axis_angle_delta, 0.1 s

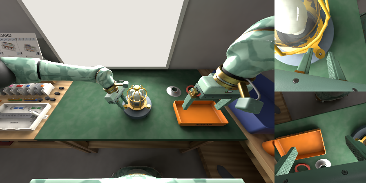R 339 -234 243, 0 0 -100, 0 100 0, 110. L 456 75 73, -17 -40 -90, -92 38 0, 33. Base. Head 0 49. Camera 163 0 525, 66 0 -75, 0 -100 0

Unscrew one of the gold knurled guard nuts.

right position: 0.0 0.0 0.0
left position: 0.0 -0.1 -0.4; rotation: -0.33 -0.70 0.64 0.2
base: 0.0 0.0 0.0
